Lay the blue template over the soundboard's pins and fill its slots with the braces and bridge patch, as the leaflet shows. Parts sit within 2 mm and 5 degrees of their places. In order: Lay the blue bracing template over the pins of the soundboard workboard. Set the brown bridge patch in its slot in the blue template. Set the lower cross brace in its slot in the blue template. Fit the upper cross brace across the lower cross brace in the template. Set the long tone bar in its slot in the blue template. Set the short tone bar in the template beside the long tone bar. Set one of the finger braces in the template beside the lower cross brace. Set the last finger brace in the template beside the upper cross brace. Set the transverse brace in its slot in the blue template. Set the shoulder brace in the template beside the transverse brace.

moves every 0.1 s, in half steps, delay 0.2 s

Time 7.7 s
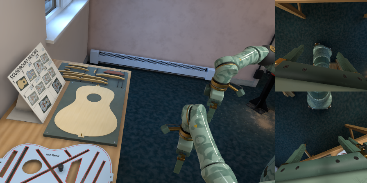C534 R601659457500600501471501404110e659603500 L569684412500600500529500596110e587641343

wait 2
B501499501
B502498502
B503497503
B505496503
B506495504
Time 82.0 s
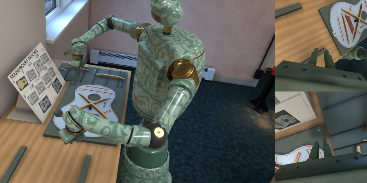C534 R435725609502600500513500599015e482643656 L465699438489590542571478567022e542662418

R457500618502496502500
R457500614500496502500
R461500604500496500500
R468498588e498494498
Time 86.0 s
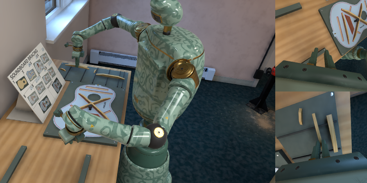C534 R428730650501600501509499600007e491641662 L465699438489590542571478567022e542662418

R518472447498502498500
R528490417
R537496394496504498500
R543498382
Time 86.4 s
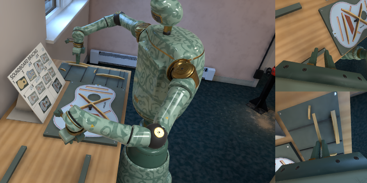C534 R431723642501600501510499600007e493639664 L465699438489590542571478567022e542662418

R545500378496504498500
R547502376496504498500e469506479
R545500378494504498500
R542498374
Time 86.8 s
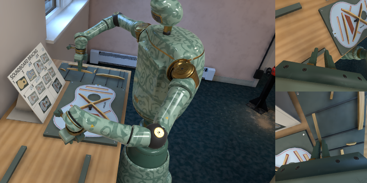C534 R440723617502600499512501599007e490640662 L465699438489590542571478567022e542662418

R543500376496504498500
R540500374496504500500
R537500374494504500500
R535500374
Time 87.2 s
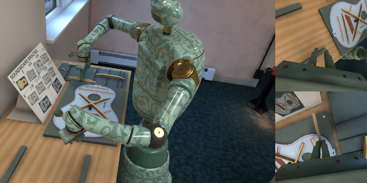C534 R449723587502600495515504599007e477645651 L465699438489590542571478567022e542663418

R533500374496504498500e442522414
R531498375494504500500
R528498373494504500500
R528498373496504500500
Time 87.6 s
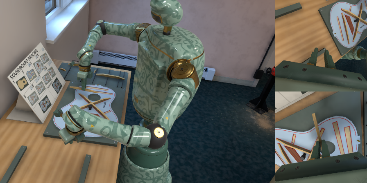C534 R456723559502600492518507598007e465650633 L465699438489590542571478567022e542663418

R526498373496504500500
R522498371494504500500
R522500371494504500500
R521498375494504500500
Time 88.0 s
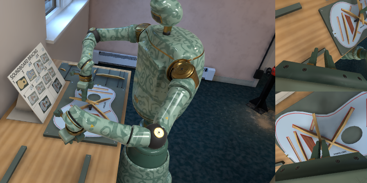C534 R461723531502599490521510597007e458656608 L465699438489590542571478567022e542663418

R521498375
R519500385496504500500
R516502403496504502500
R509516432496502502500
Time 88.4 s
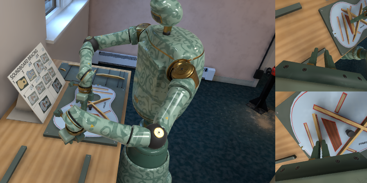C534 R465723505502599488524512596007e459659583 L465699438489590542571478567022e542663418

R506530456
R501534480
R498526494498500500500
R498514502
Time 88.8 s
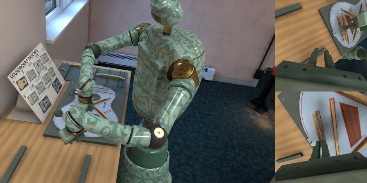C534 R467728494501599486525513596007e463662572 L465699438489590542571478567022e542663418

hold
R500500502
hold
hold
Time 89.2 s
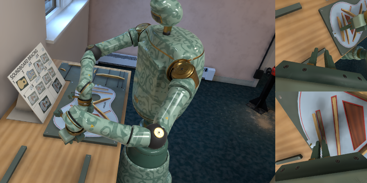C534 R466730494501599486525514596007e464663573 L465699438489590542571478567022e542663418

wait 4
R498498502
hold
hold
hold
R502504508
R503510514
R501512512
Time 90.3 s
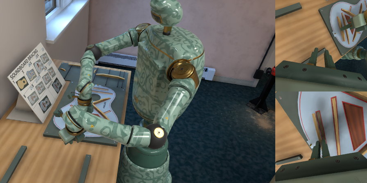C534 R466730494501599486525514596007e464663573 L465699438489590542571478567022e542663418

R500508508
R500506504500500498500
R500506502
R500504504
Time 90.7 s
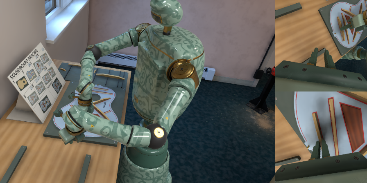C534 R466732496501599486525514596007e463665575 L465699438489590542571478567022e542663418

R500502504502500500500
R498502502516500497500
R496502500528500493500
R498502498522500497500
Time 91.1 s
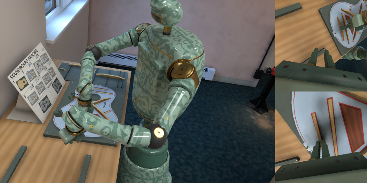C534 R466733497502599487525512596007e464664573 L465699438489590542571478567022e542663418

R498502500
R498504502502500506500
R498504502500500506500
R498502500500500506500
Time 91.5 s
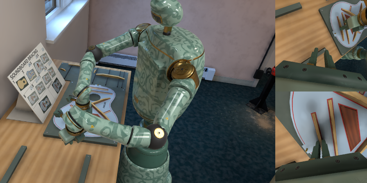C534 R466734496504600500525499597007e466662566 L465699438489590542571478567022e542663418

R500502500
R500500500500500502500
R502500500
hold
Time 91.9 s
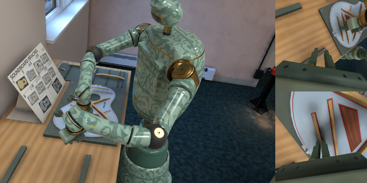C534 R466734496501600501525499597007e466662566 L465699438489590542571478567022e542663418

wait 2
R502500500500500502510
R502500500500500502508
R500500500
hold
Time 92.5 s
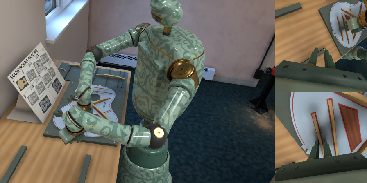C534 R466735496500600501525499597015e466662566 L465699438489590542571478567022e542663418

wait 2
R500486500
R500470502500500498500
R500458506
R501454512500496500500
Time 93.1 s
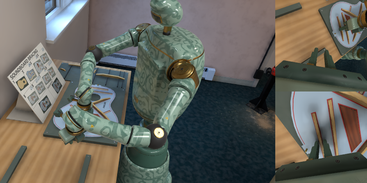C534 R466733496500600501525499597015e465660566 L465699438489590542571478567022e542663418

R499466530500490500500
R498484552500484500500
R496496580500476500500
R494500602502468500500
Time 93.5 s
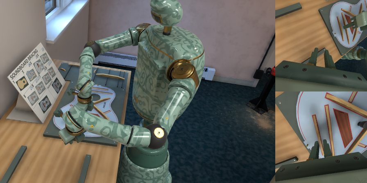C534 R466725501500600500520500598015e461655573 L465699438489590542571478567022e542663418

R495500616502464500500
R493500622500462500500
R493500624500462498500
R496500626502460498500
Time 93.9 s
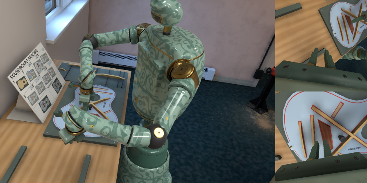C534 R465725523500600500496500600015e456652596 L465699438489590542571478567022e542663418

R494500626502460500500
R494500626502462500500
R494500628502462500500
R494500626502460500500
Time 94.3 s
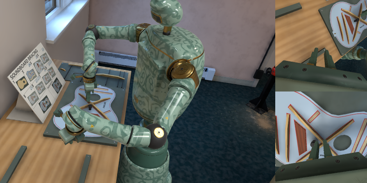C534 R464725550500600500468500595015e459647622 L465699438489590542571478567022e542663418

R494502626502460500500
R494502626502462500500e567468605
R494500626502462500500
R494500626500460500500
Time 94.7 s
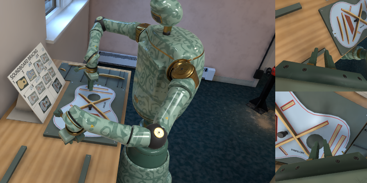C534 R463725577500600500442500581015e472641646 L465699438489590542571478567022e542663418

R496500628502460500500
R494500626502462500500
R494500626502462498500
R494500626500460500500
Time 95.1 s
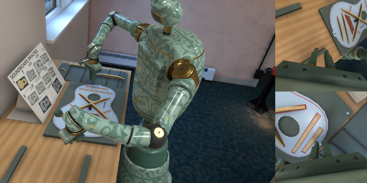C534 R462724604500600500421500561015e493638664 L465699438489590542571478567022e542663418

R495500622500462500500
R495500618502464500500
R495498606502466500500e559498517
R496498590500470500500e543502512
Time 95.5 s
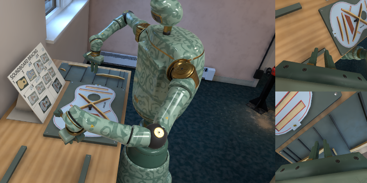C534 R461725630501600499407501536015e512636672 L465699438489590542571478567022e542663418

R497500568500478500500e528500507
R498502550502484500500e516498503
R499510530502490500500
R499514514
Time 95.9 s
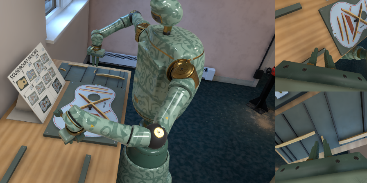C534 R461725648501600499402501517015e519636674 L465699438489590542571478567022e542662418

hold
hold
hold
R500500500
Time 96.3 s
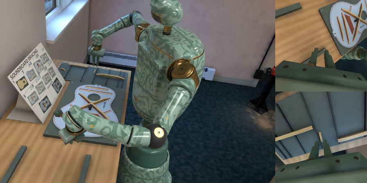C534 R460727651501600499401501514015e519636674 L465699438489590542571478567022e542662418

hold
hold
hold
R502512500500500500503
R500526500
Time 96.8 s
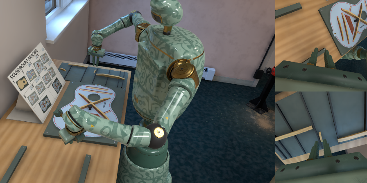C534 R460727651501600500401501514015e519636674 L465699438489590542571478567022e542662418

R500536500
R500540498
R502534500
R500524500
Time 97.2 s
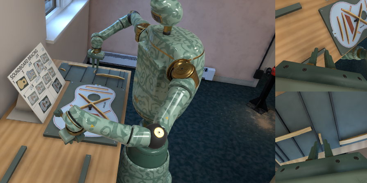C534 R460733651501600500401501514018e516637673 L465699438489590542571478567022e542662418

R500512500
hold
hold
hold
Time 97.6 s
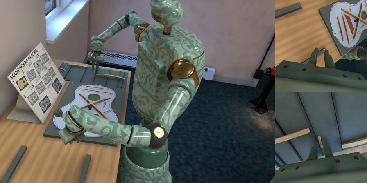C534 R460737651501600500401501514018e512637672 L465699438489590542571478567022e542662418

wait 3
R502498500500500500482
hold
R500500500
hold
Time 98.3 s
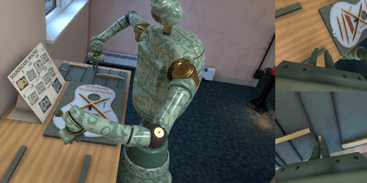C534 R461737651501600500401501514007e513637672 L465699438489590542571478567022e542662418

hold
hold
R500486500
R500468500
R502446500
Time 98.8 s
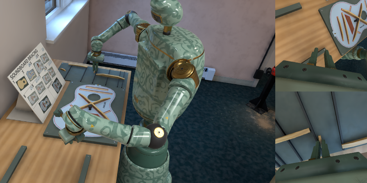C534 R460737651501600500401501514007e513637672 L465699438489590542571478567022e542662418

R502434496
R505442480500504498500e522498505
R508462460502508498500e506504502
R513480429502512496500e484504497
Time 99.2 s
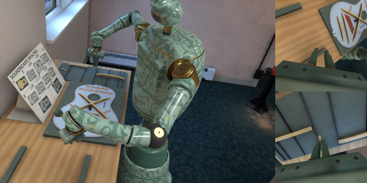C534 R460726650500600500401501515007e519636674 L465699438489590542571478567022e542662418

R518494405502516496500e460504492
R521500387502518496500
R523500379500520494500
R525500375500520494500
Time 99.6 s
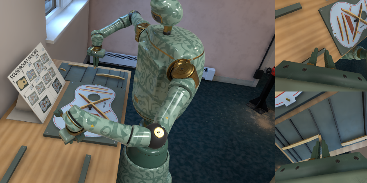C534 R463722634503600501403502525007e512637672 L465699438489590542571478567022e542663418

R527500377500520494500
R531498377500520494500
R535498376500522494500e397506430
R537500378500522494500
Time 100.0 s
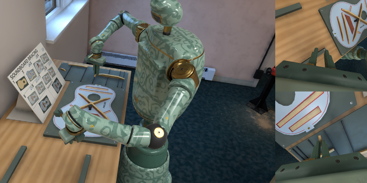C534 R468722607507600502408506539007e492638663 L465699438489590541571478567022e542663418

R539500380500520496500
R543500380500520494500
R547498380498520494500
R549498382498520494500
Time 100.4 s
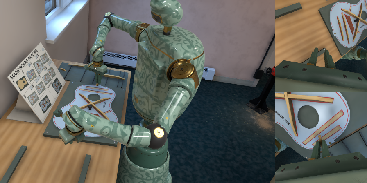C534 R476722581511599502415508553007e471641645 L465699438489590541571478567022e542663418

R551500382498520494500
R549500382498518494500e459534382
R549500386498518496500e471532383
R544500400498518496500
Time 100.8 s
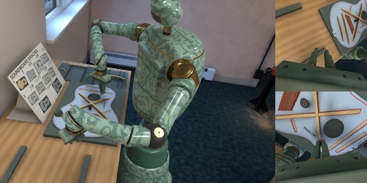C534 R486722556515599500424512564007e459649620 L465699438489590541571478567022e542663418

R536504416498514496500
R525520441498510496500
R514534463498506498500
R507534484
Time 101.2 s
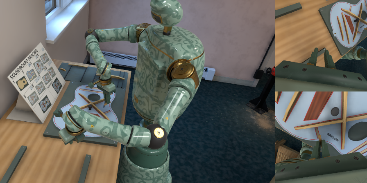C534 R494723536518598498432514572007e457655601 L465699438489590542571478567022e542663418

R502526496
R500514500
hold
hold
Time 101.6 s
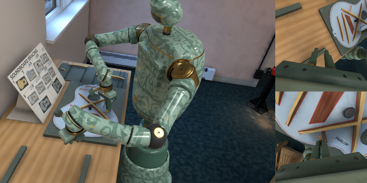C534 R496729533518598497434515573007e458659599 L465699438489590542571478567022e542663418

hold
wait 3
R494506506500502500500
R488512511502502498500
R490512508502502498500
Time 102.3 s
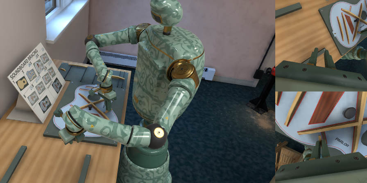C534 R495730533518598497434515574007e458660600 L465699438489590542571478567022e542663418

R496508504
R498506500502500500500
R498504500
R498502502
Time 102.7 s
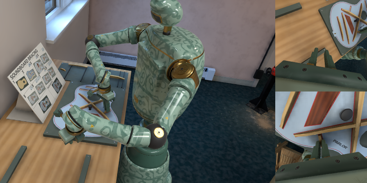C534 R494732534519598498435514574007e459660601 L465699438489590542571478567022e542663418

R496504502502500502500
R496502498512498509500
R498502496521496519500
R498504496513498519500
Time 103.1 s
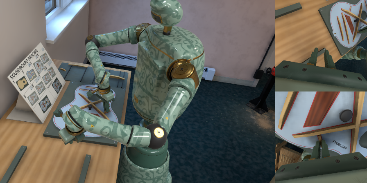C534 R493733534517599502434510574007e458660598 L465699438489590542571478567022e542663418

R500504498499500514500
R500506500491500512500
R500506500488500511500
R500504500492500506500
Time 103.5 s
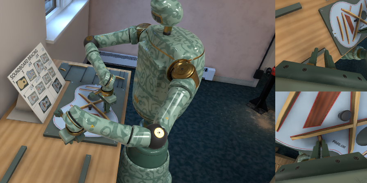C534 R493733534506600506433499574007e458658592 L465699438489590542571478567022e542663418

hold
R502502500
hold
hold
hold
